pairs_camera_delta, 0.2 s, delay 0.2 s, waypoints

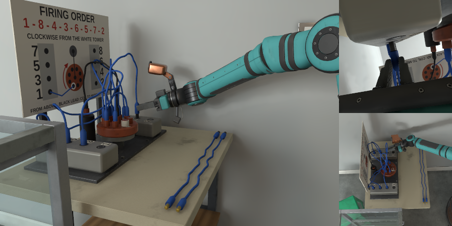R -114 -23 1111, -95 23 20, -15 22 -96, 15. Camera 1142, 0 -97 -22

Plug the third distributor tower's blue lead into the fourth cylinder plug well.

position x=-1 y=+7 z=+1 rotation rx=+0.0 ry=+0.3 rz=-1.0 grip=-15
